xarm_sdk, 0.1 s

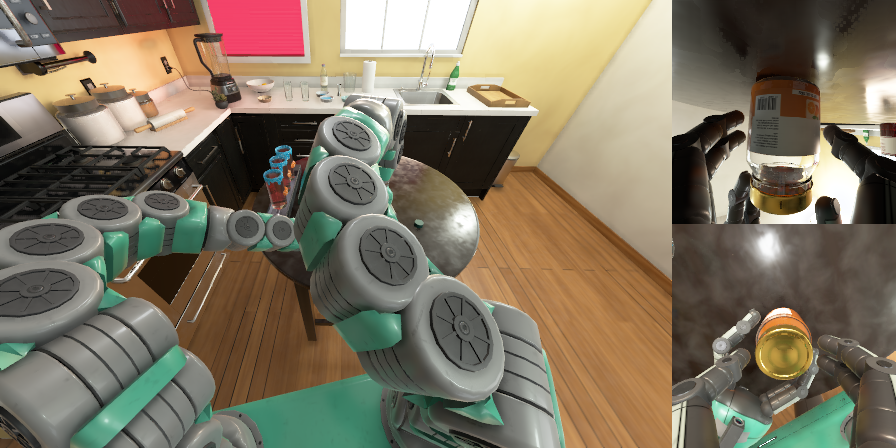R 488 -221 109, -1 -1 -100, -60 -80 1, 69, tips 0 -44 145, 12 43 146, -12 42 146. L 487 -215 49, 22 -85 -47, 97 24 0, 81, tips 0 50 145, 12 -48 147, -12 -48 147. Camera 30 -17 590, 70 -14 -70, -20 -98 0
right.set_servo_cartesian([488.2, -221.3, 109.4, 179.3, 0.1, -36.7])
right.set_gripper_position(467)
right.move_thumb(0.0, -44.1, 145.2)
right.move_index(11.5, 42.6, 146.2)
right.move_middle(-11.5, 42.2, 146.5)
left.set_servo_cartesian([486.6, -215.1, 48.8, 179.7, 61.9, 103.9])
left.set_gripper_position(547)
left.move_thumb(0.0, 49.8, 145.1)
left.move_index(11.5, -48.4, 146.6)
left.move_middle(-11.5, -48.5, 146.9)

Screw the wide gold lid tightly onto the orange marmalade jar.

right.set_servo_cartesian([488.7, -223.5, 124.4, 179.3, 0.1, -34.7])
right.set_gripper_position(487)
right.move_thumb(0.0, -45.0, 145.1)
right.move_index(11.5, 44.6, 146.2)
right.move_middle(-11.5, 44.1, 146.5)
left.set_servo_cartesian([482.7, -199.0, 53.8, 179.7, 61.9, 103.9])
left.set_gripper_position(576)
left.move_thumb(0.0, 51.8, 145.1)
left.move_index(11.5, -51.3, 146.6)
left.move_middle(-11.5, -50.4, 146.9)
